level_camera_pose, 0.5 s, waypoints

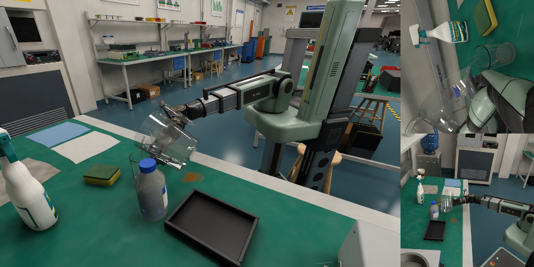R -95 282 479, 29 -40 -87, -54 68 -49, 96, tips 15 -14 122, 20 107 122, 3 103 126, -13 101 122. Camera 1242, 0 47 88, 100 -1 0
R476570370529460413446568451096t500500500i500500500m500500500r500500500

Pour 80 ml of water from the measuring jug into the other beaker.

R476570370528458414448569450089t497532503i499485503m502468498r501488502
